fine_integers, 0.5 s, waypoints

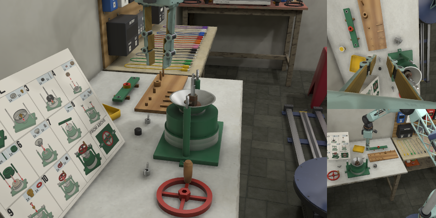R 792 455 199, 2 0 -100, -95 30 -2, 44. Camera 559 1462 517, 19 -88 -43, -98 -21 -1
79187,45497,19936,-18488,25216,-180,4359

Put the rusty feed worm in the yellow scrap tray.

67401,58139,25425,-15751,27120,62,4359
